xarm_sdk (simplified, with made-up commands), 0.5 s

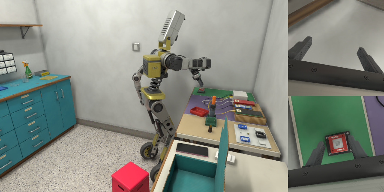R 470 50 876, 42 -32 -85, -60 -80 0, 57. L 126 309 542, 86 -2 -51, -37 68 -64, 110. Base. Camera -550 -1454 1412, 26 90 -35, 96 -28 0
right.set_servo_cartesian([470.4, 50.1, 876.4, -179.8, -31.8, -37.2])
right.set_gripper_position(443)
left.set_servo_cartesian([125.9, 308.9, 541.6, -128.6, 35.2, -115.8])
left.set_gripper_position(850)
base.move(0.0, 0.0, 0.0)

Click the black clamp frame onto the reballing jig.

right.set_servo_cartesian([459.9, -23.4, 910.5, -179.8, -31.7, -37.2])
